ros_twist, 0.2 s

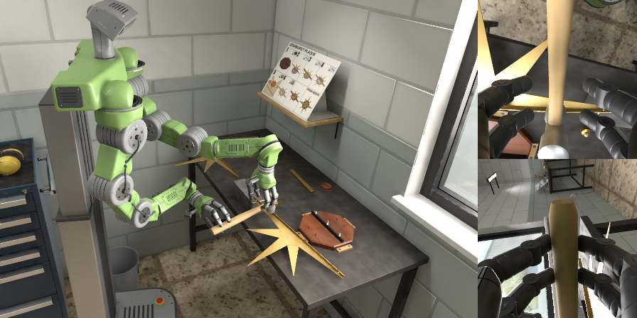R 410 -165 946, 52 -85 -11, 1 13 -99, 17, tips 20 -9 146, 18 24 146, -18 26 145, -18 -8 146. L 563 -89 986, -2 12 -99, -49 87 11, 48, tips 19 32 147, 18 -32 146, -18 -32 146, -18 32 147. Base. Camera 204 -1317 1864, 18 86 -48, 98 -19 5

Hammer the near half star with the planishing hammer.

right_twist: {linear: {x: 0.000, y: 0.000, z: 0.000}, angular: {x: 0.00, y: 0.00, z: 0.00}}
right_gripper: {position: 0.002}
right_thumb: {thumb_x: 0.000, thumb_y: 0.000, thumb_z: 0.000}
right_index: {index_x: 0.000, index_y: 0.000, index_z: 0.000}
right_middle: {middle_x: 0.005, middle_y: 0.000, middle_z: 0.000}
right_ring: {ring_x: 0.000, ring_y: 0.003, ring_z: -0.005}
left_twist: {linear: {x: -0.006, y: 0.004, z: -0.059}, angular: {x: 0.00, y: 0.00, z: 0.00}}
left_gripper: {position: 0.038}
left_thumb: {thumb_x: 0.000, thumb_y: -0.025, thumb_z: 0.000}
left_index: {index_x: 0.000, index_y: 0.026, index_z: 0.000}
left_middle: {middle_x: 0.000, middle_y: 0.026, middle_z: 0.000}
left_ring: {ring_x: 0.000, ring_y: -0.031, ring_z: 0.000}
cmd_vel: {linear: {x: 0.000, y: 0.000}, angular: {z: 0.00}}
